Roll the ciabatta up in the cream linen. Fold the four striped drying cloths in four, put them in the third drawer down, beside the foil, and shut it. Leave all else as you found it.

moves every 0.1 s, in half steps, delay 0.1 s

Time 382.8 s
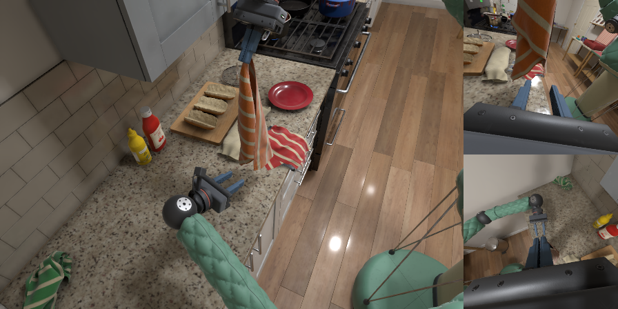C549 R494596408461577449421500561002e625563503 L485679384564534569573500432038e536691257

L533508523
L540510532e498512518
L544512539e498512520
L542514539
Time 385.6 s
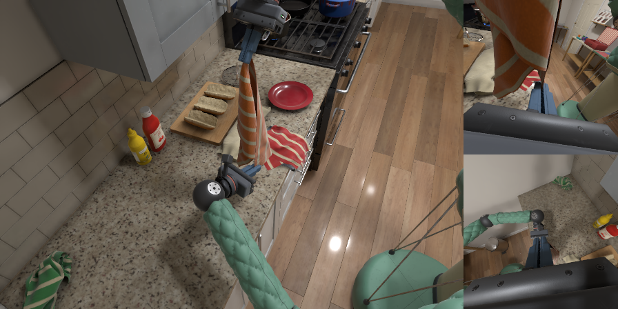C549 R494596408461577449421500561002e624562503 L501686399565534568573500431002e538698261

hold
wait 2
R507502504497506495500 L499496491499498504500
R509510505496510492500 L494496479496496507500e497486491
R513516506495516488500 L490492465494494511500e497478478
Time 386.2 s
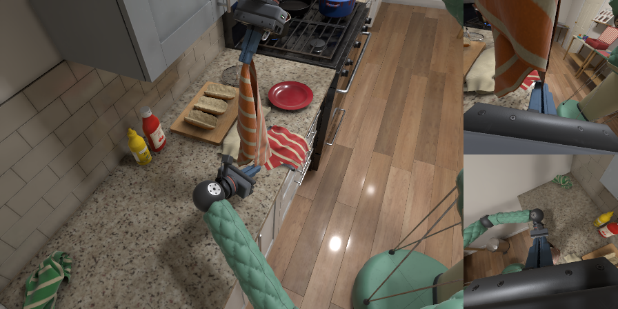C549 R495598408461577450423503564002e625562503 L500686396563536569574501432002e538696259

R515522505495522484500e494492487 L487490456493494517500e499476470
R517528505494526479500 L486490451492494518500e502476469
R519530506494526479500 L483488448490492518500e502472467
R518530508494526479500 L482488450490492518500e502472469
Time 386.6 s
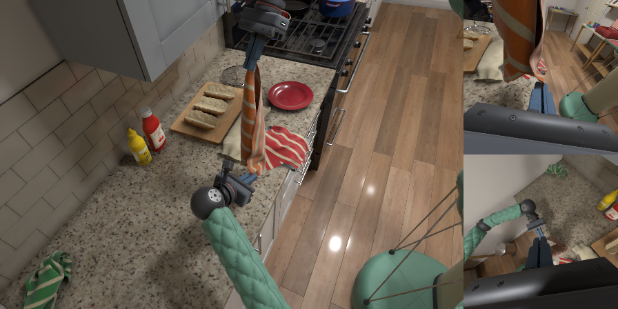C549 R498604409463580453437516576002e628558501 L497684386554548569577506436002e539690249

R518530508494528479500e482512496 L482488452490492518500e503474470
R518532508494528479500e477524505 L484486453492492518500e505474470
R517530507492526479500 L486484453492492518500
R517528507492526479500 L485484455490492518500
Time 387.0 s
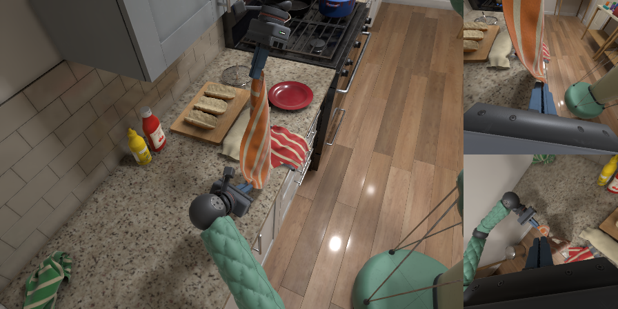C549 R501611411467583456458529586002e628559502 L492682375543559569579513440002e541683239

R520528504494528479500e480514496 L486484453489492520500
R520528502494526479500e477524501 L487482456492492518500
R520530504494526479500e477520499 L486482460492492518500
R518528504492528479500 L485482462490492518500
